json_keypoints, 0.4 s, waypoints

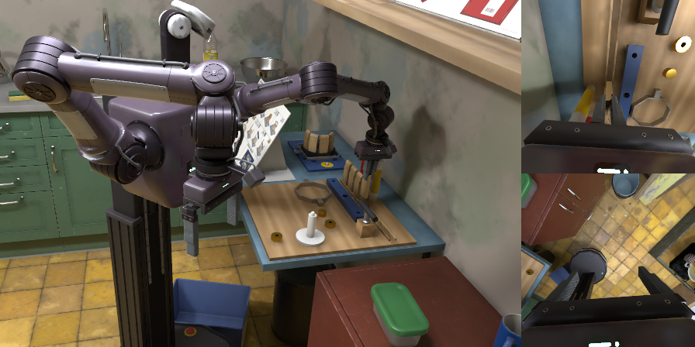R 406 -312 337, 0 0 -100, 0 -100 0, 110. L 429 498 125, -6 6 -100, -70 -71 0, 9. Base. Camera 850 -908 842, -45 77 -46, 85 53 5
{"right": {"points": [406.2, -311.9, 456.7, 406.0, -246.9, 336.7, 405.9, -376.9, 336.7]}, "left": {"points": [436.4, 490.2, 244.2, 418.8, 487.4, 124.6, 439.0, 507.9, 124.6]}, "base": [0.0, 0.0, 0.000]}

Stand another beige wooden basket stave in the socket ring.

{"right": {"points": [405.3, -312.8, 456.8, 405.0, -247.7, 336.8, 405.0, -377.7, 336.7]}, "left": {"points": [419.1, 496.7, 338.3, 404.8, 498.4, 218.8, 419.8, 511.7, 218.8]}, "base": [0.0, -0.1, 0.000]}
